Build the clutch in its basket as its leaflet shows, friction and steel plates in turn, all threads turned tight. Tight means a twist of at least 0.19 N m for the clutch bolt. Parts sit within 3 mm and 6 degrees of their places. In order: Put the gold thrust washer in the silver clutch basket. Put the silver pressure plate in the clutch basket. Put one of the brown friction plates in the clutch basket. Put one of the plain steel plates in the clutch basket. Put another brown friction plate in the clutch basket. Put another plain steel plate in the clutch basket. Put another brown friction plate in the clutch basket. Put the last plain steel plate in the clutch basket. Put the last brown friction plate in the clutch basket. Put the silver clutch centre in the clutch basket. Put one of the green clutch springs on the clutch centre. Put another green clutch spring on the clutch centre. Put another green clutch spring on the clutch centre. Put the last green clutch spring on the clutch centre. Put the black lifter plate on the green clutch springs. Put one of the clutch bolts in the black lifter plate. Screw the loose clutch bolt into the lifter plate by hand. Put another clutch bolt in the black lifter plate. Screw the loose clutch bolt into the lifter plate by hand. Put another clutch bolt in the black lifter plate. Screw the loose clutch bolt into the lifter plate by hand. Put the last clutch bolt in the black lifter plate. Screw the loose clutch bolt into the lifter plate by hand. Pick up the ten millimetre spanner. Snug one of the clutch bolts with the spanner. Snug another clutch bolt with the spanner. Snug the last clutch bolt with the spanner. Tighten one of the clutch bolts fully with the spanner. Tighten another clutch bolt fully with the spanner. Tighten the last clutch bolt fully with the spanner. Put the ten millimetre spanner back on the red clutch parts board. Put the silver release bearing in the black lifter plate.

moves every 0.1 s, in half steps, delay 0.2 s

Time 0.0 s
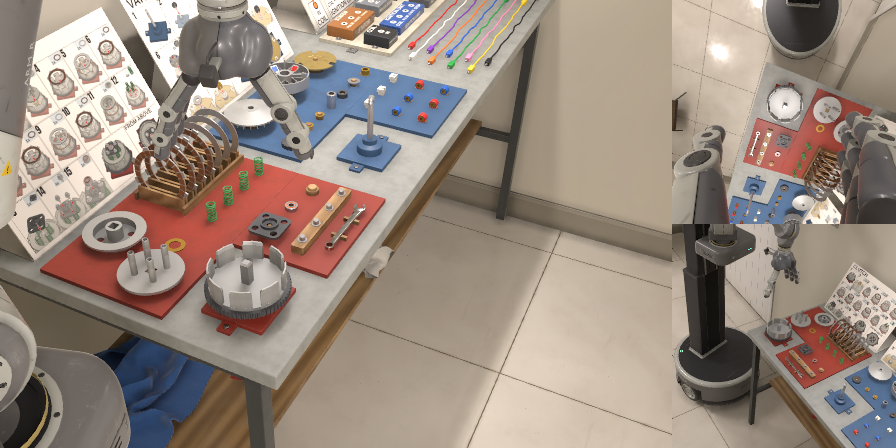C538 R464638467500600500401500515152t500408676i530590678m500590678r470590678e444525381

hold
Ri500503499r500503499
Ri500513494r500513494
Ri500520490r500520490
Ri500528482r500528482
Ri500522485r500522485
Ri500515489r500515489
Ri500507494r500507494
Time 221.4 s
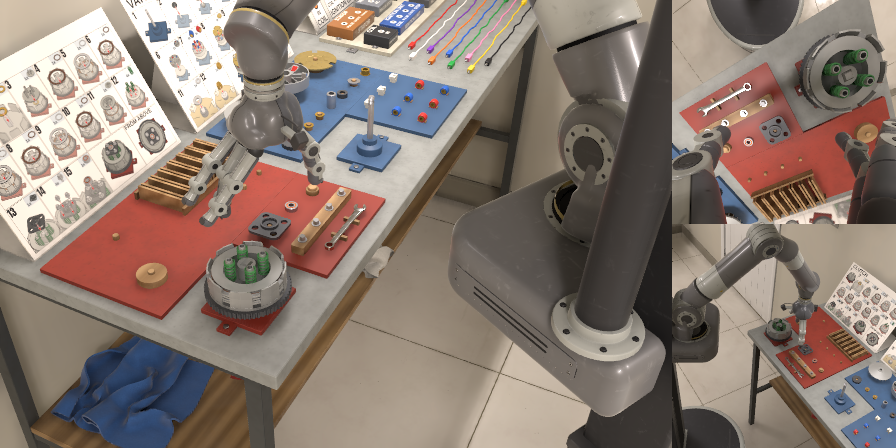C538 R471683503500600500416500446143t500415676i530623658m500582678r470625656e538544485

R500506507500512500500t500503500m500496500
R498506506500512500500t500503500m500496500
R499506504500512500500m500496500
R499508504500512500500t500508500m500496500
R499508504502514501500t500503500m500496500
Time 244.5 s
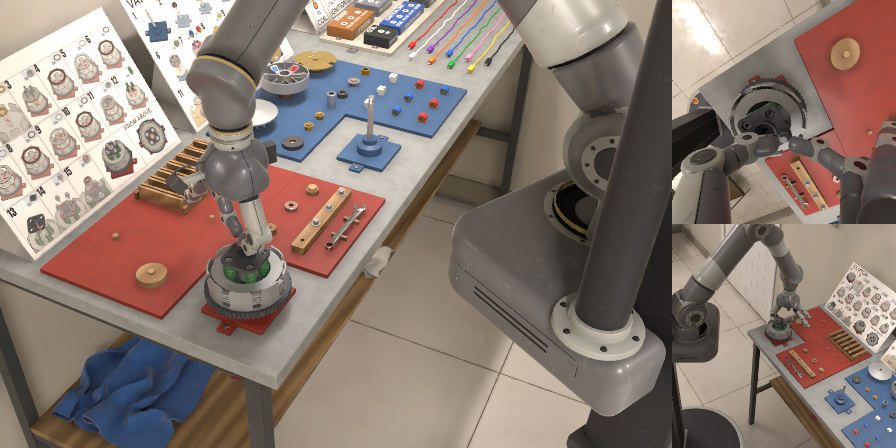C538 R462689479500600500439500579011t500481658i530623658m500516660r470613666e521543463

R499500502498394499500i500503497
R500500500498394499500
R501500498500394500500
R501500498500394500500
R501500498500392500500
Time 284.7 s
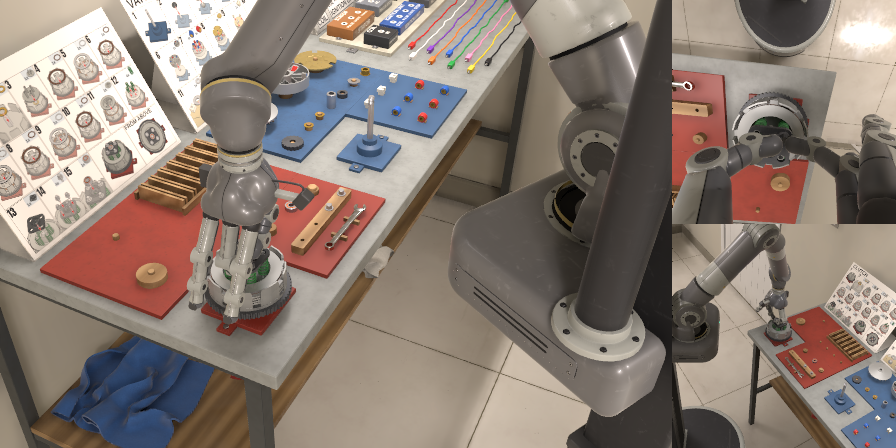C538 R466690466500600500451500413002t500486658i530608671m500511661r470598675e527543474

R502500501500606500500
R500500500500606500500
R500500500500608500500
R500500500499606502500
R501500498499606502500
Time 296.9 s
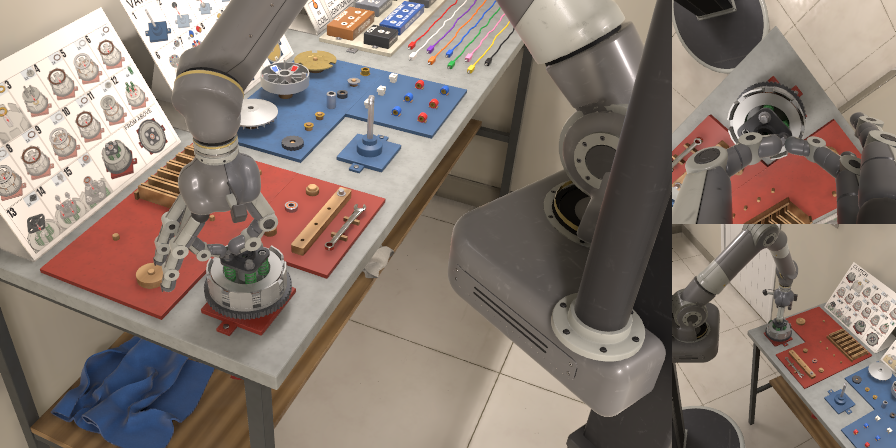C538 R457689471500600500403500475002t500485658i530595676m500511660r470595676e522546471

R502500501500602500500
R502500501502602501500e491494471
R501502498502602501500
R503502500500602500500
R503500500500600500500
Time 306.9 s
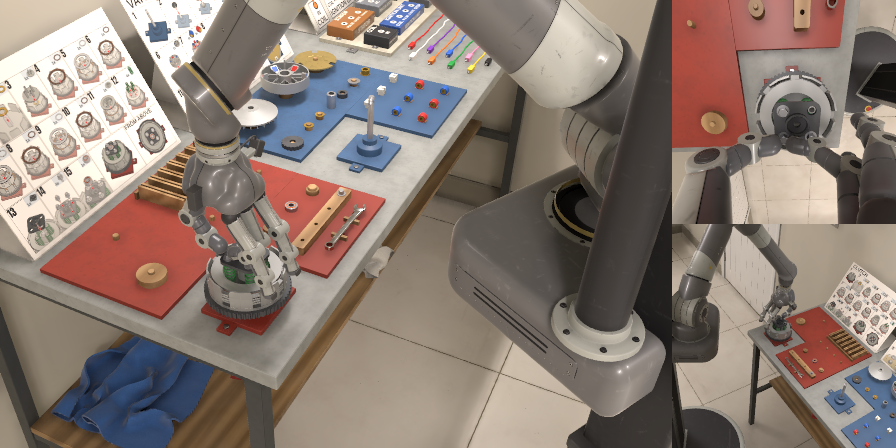C538 R458690470500600500586500448005t500484659i530595676m500513661r470595676e508548425

Ri500520488m500501499r500517491
R502500501500484500500i500518488r500515490
R500498500500462500500i500511492r500513491
R500498500500436500500i500508494r500511491
R502498501500410500500r500508494
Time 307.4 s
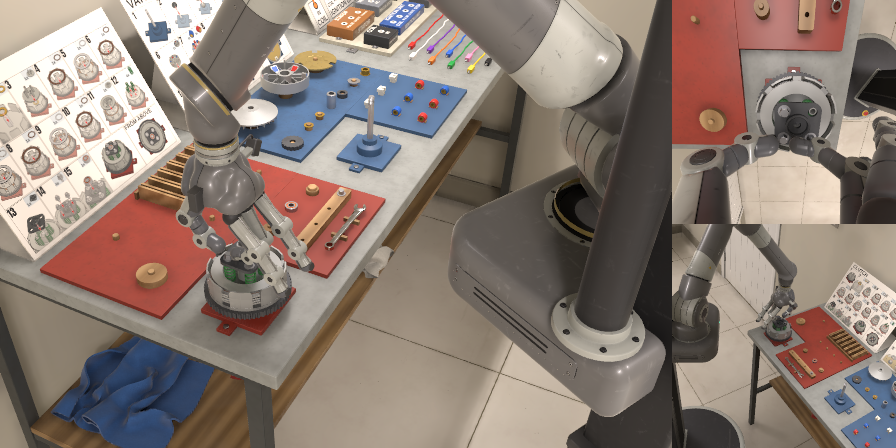C538 R458690470500600500590500456011t500481658i530618662m500516660r470614665e508548425

R502498501500396500500i500503497
R499498502500394500500e519484553
R500498500498394499500
R500498503498392499500
R500500500500392500500
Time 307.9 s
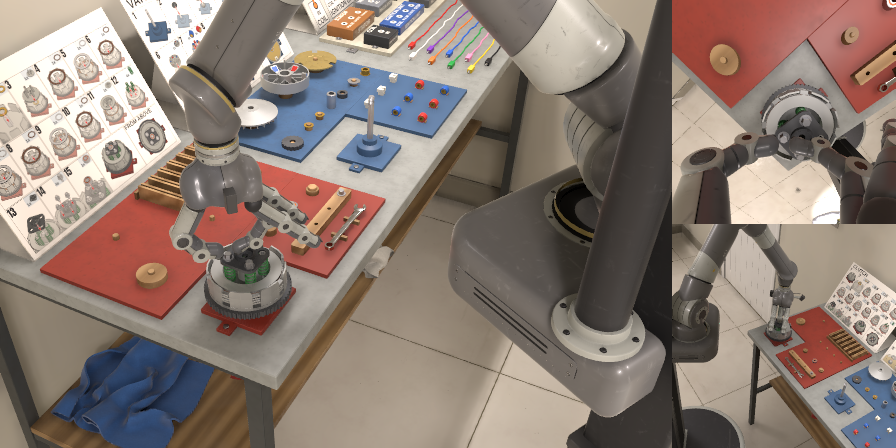C538 R458689470500600501589499545011t500481658i530624657m500516660r470625657e512545436

R500500500499394502500
R500500500498394499500
R502498501498394499500
R500500500500394500500
R500500500500394500500
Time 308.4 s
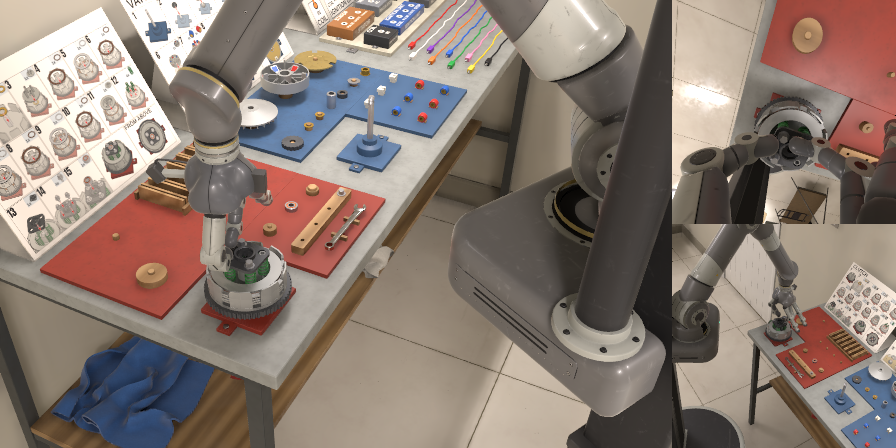C538 R458689471500600501505499600011t500481658i530625657m500516660r470624657e515543448

R500500500498394499500
R500500500498394499500
R500500500500394500500
R500500500500394500500
R500500500500394500500
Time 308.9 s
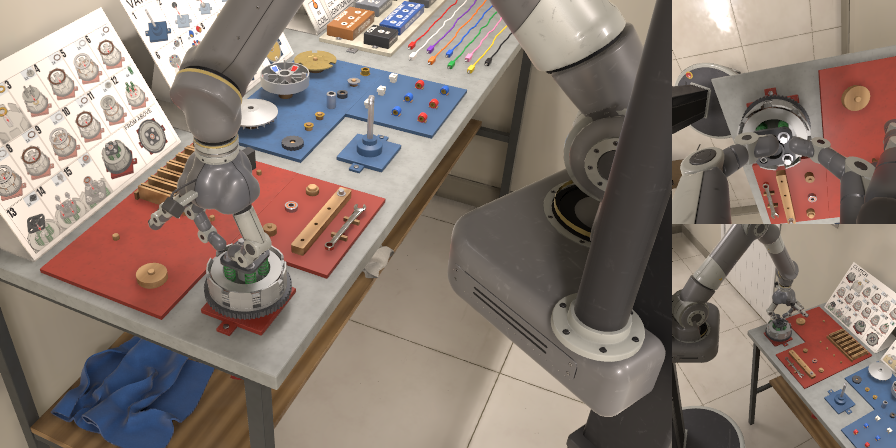C538 R457689471500600500416500554011t500481658i530625657m500516660r470624657e519543459

R500500500498394499500
R501500498500394497500
R500500500500394500500
R500500500500394500500
R502500501500394500500
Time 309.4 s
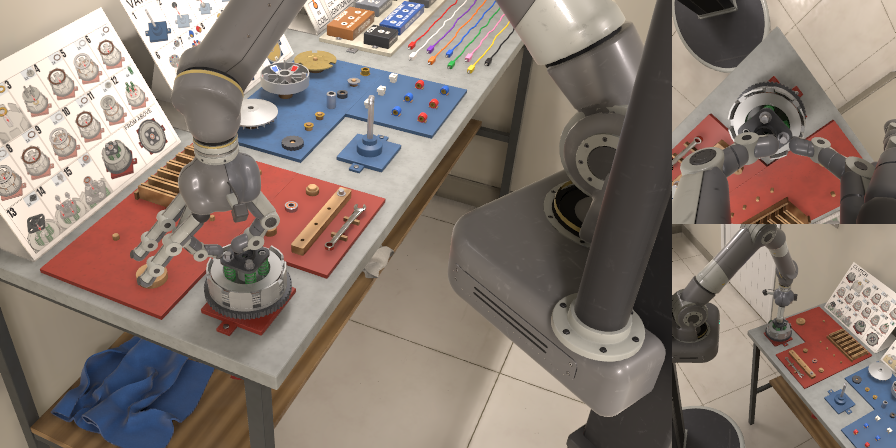C538 R457689470500600500411500455011t500481658i530625657m500516660r470624657e522545469

R500500500500394500500
R501500498500394500500
R501502498500394500500
R502502501500398500500
R502502501500398500500
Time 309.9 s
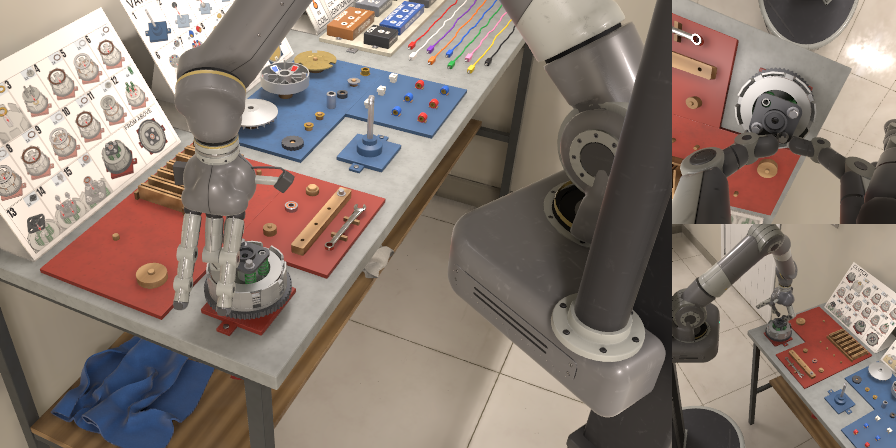C538 R458689470500600500494500400011t500481658i530625657m500516660r470624657e525548478

R500502500501398498500
R500500500501408498500t500505500m500495500
R500500500500428500500
R500500500500454500500m500495500
R500500500500480500500t500504500m500495500
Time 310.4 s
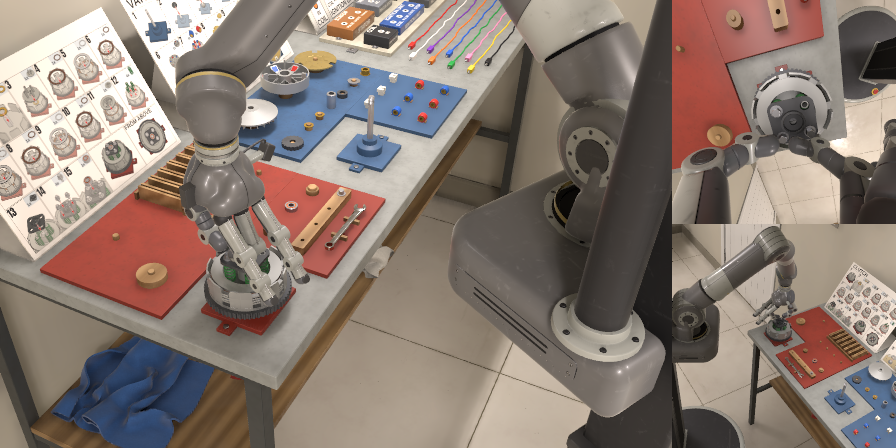C538 R458689470500600501577500437007t500483658i530625657m500514660r470624657e527552486

Rt500499500m500498500
Rt500505496i500497503m500489493r500499501
Rt500513491i500494505m500478484r500495504
Rt500520486i500493506m500469475r500491507
R500500500500502500500i500492506r500492507
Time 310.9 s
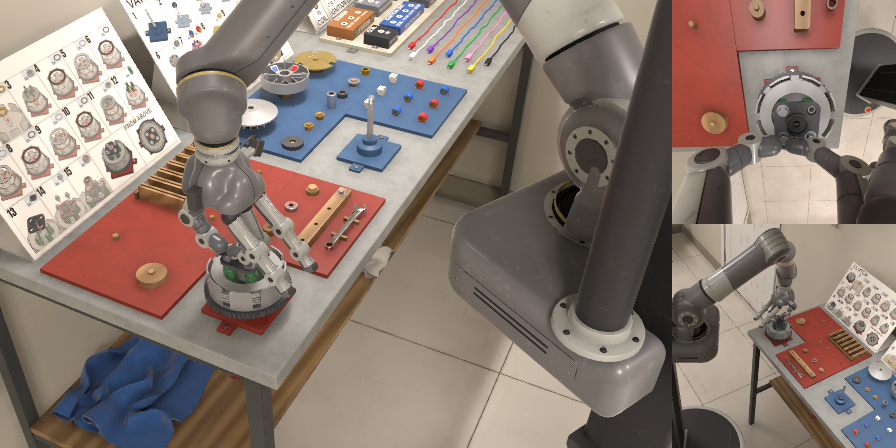C538 R458690470500600501586500449002t500485658i530623658m500511661r470624658e528553488

R500500500500522500500t500521486i500492506m500468475r500492506
R500500500500546500500i500492506r500492506
R500500500500570500500i500492505m500467474r500492505
R501500498500592500500i500492505r500492505
R501500498500602500500i500492505r500492505
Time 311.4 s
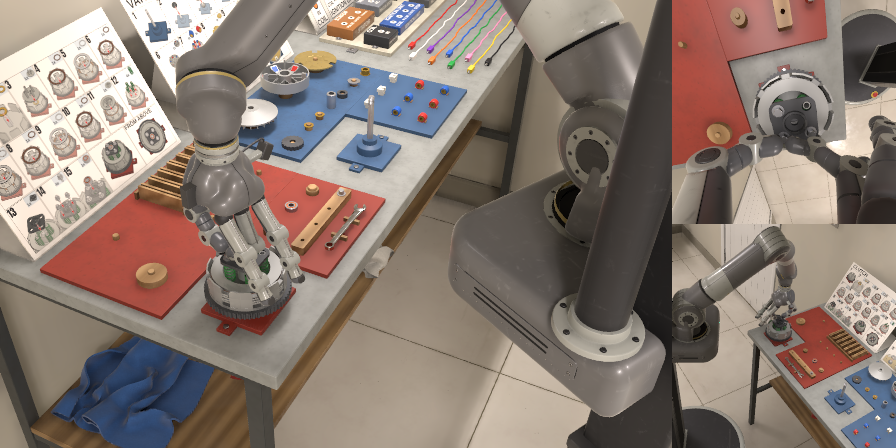C538 R457689470500600501570501429002t500486658i530612667m500512661r470611668e527552486

R500500500500602500500i500492505r500492504
R500500500499602502500i500492505r500494503
R500500500499606502500
R500500500500606500500i500496502r500495502
R500502500500608500500
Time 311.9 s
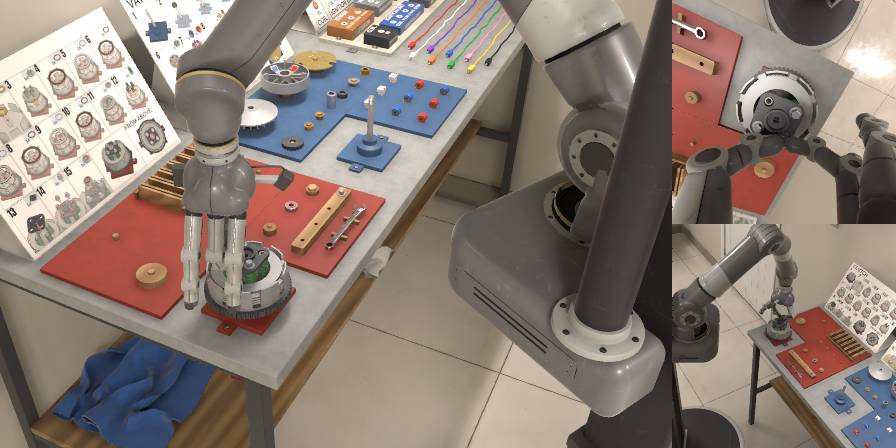C538 R457689470500600500480500402002t500486658i530600674m500512661r470600674e525548478

R500500500500608500500
R500500500500606500500
R500502500500606500500i500499500m500467473r500499501
R500500500500608500500
R500500500500606500500
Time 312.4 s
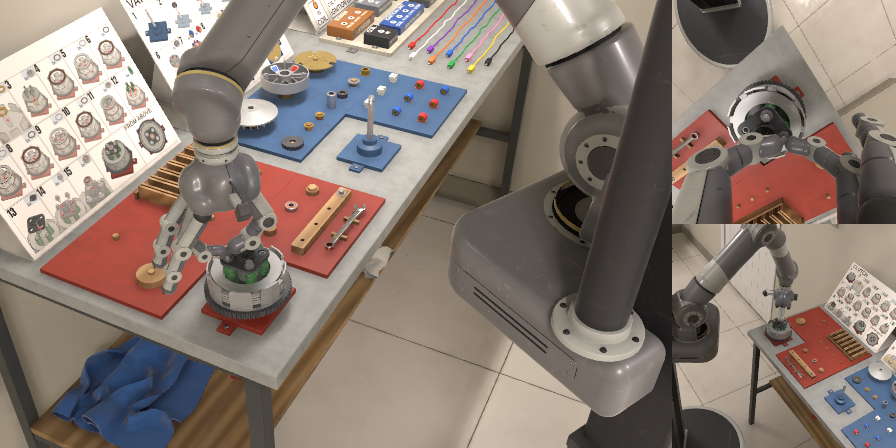C538 R457689471500600500405500469002t500486658i530597676m500512661r470596676e521545469

R500500500502606501500i500499500r500499500
R500500500502606501500
R500500500500606500500
R500500500500606500500
R500500500502608501500
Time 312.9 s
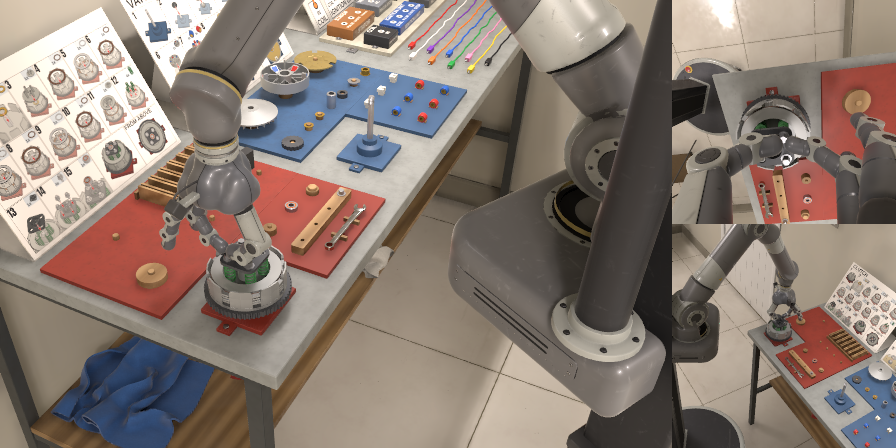C538 R458690471500600500425500567002t500486658i530595676m500511661r470594676e518543459

R501500498502608501500e490498469
R500500500502606501500
R500500500500606500500
R500500500500606500500
R500500500502606501500
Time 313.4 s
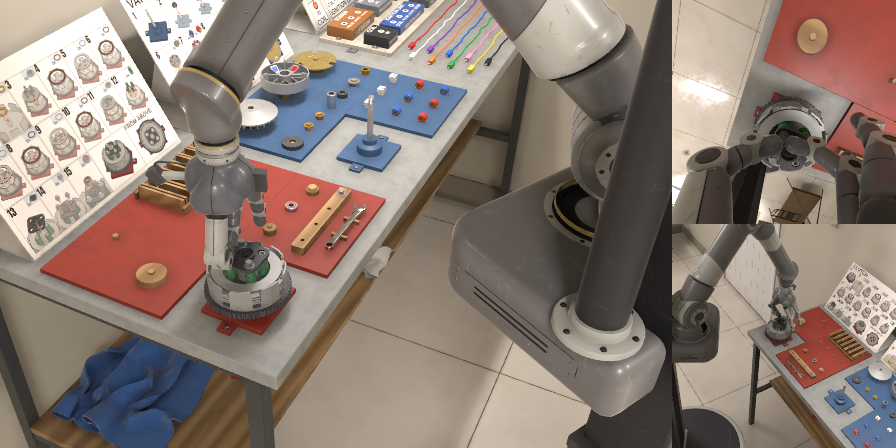C538 R458690471500600500521500598002t500486658i530595676m500512661r470594676e515543449

R500500500502606501500
R500500500500606500500
R500500500500608500500
R500500500500608500500
R500500500500606500500
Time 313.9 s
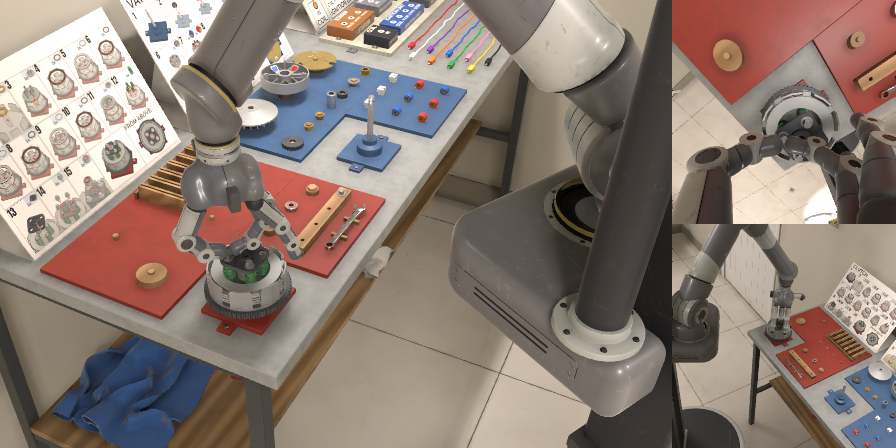C538 R458690471500600500595500531002t500486658i530595676m500512661r470594676e512544438

R500500500500590500500
R500500500501566498500
R500500500501538498500
R500500500500514500500
hold
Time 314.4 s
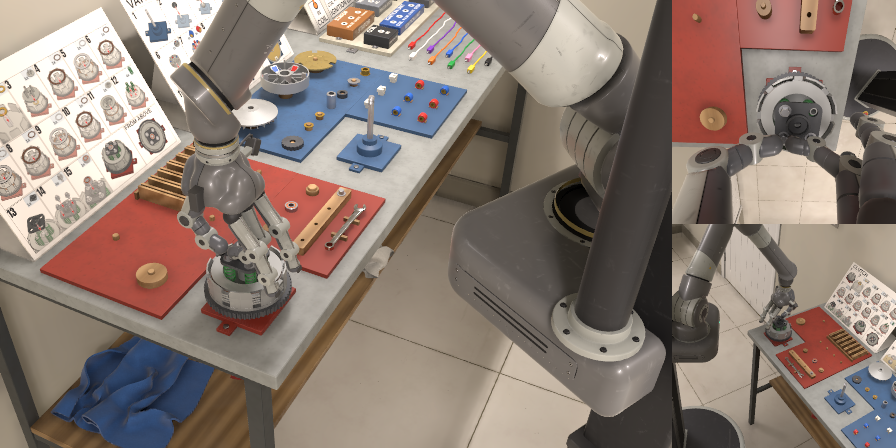C538 R458690470500600500587500451002t500486658i530595676m500512661r470594676e508548426

hold
Rt500513491m500476483
Rt500503498m500494497
Rt500499500m500501500
Rt500497500m500503500
Rt500496500m500504500
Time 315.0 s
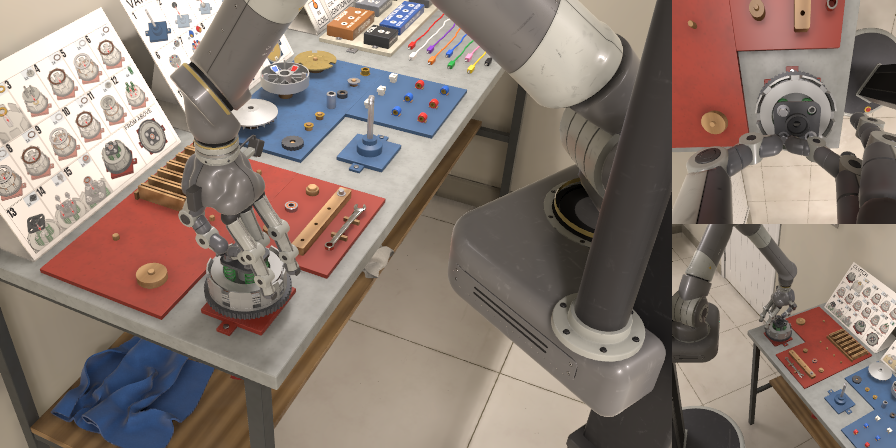C538 R458690470500600500586500449002t500486658i530595676m500511661r470594676e508548426

Rt500495500i500507497m500505500r500507497
Rt500497500i500516491r500518490
Ri500517491m500502499r500520489
R500496500i500516490m500500499r500518488
R503484500i500514490r500514490
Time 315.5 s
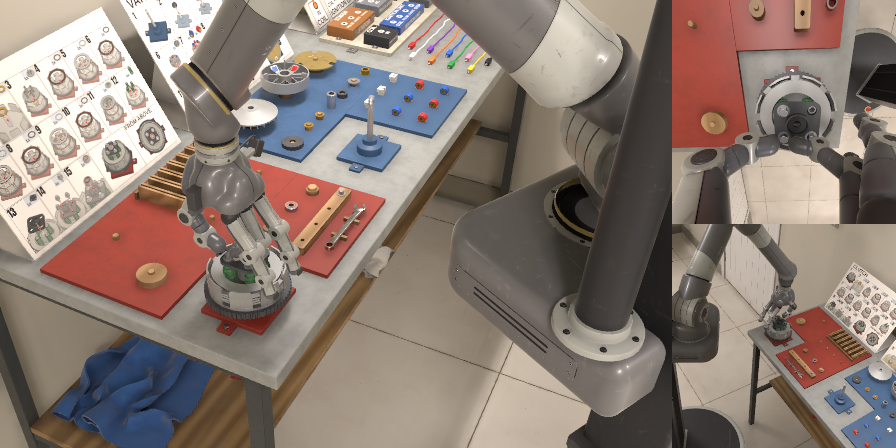C538 R458690470500600500586500449011t500482658i530601673m500516661r470601673e508548426

R505474503500494500500i500511491r500509492
R511472515500476500500i500508493r500506495
R520478531500454500500r500503497
R530494548500428500500
R537510558500408500500t500501500i500501499
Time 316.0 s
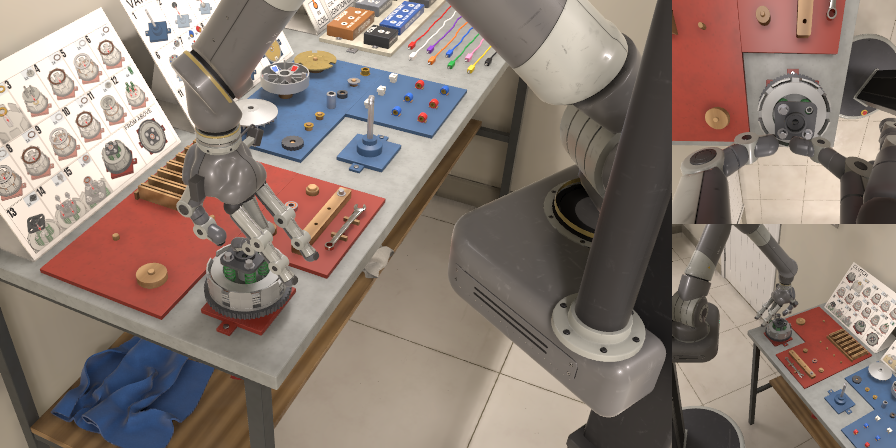C538 R459685472500600500590500456012t500481658i530622659m500516660r470623659e511545427

R539516562500402500500
R540516561500402500500
R540516561500402500500
R540516561500402500500
R539516562500402500500
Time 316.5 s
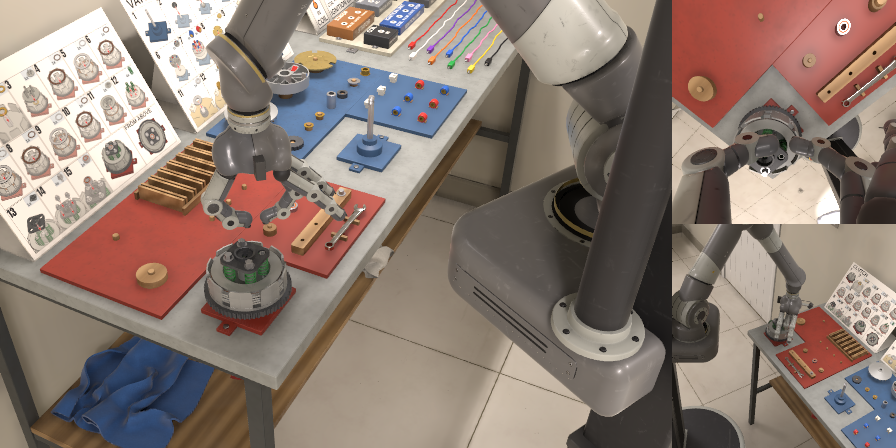C538 R468687487500600500592500538011t500482658i530624657m500516660r470624657e516542445

R541516563500402500500
R541516563501400498500
R542516562501400498500
R542518565500398500500e544512580
R544518566498398499500
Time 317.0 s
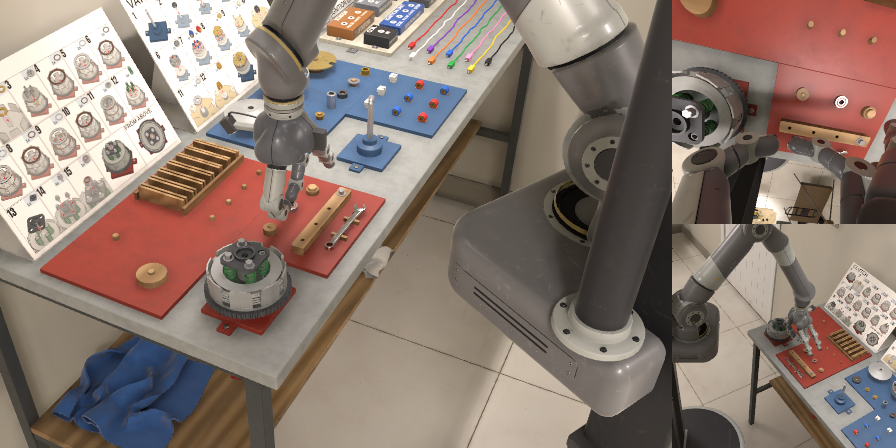C538 R479691505500600501521499598011t500482658i530624657m500516660r470624657e523542466

R544518566498398499500
R541516563500398500500
R541516563500400500500
R542516562500402500500
R537518558500408500500
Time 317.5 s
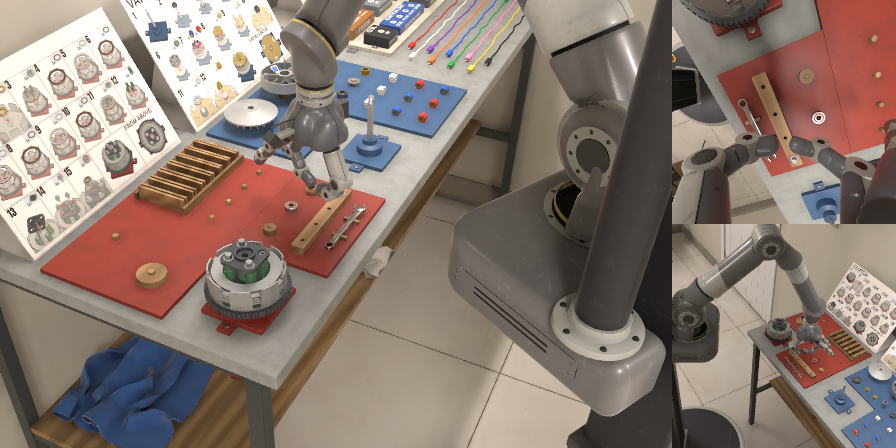C538 R491696523500600500429500570011t500482658i530624657m500516660r470624657e535547487

R533518550500418500500
R523520536500442500500
R512522518500474500500
R502516504502494501500
hold
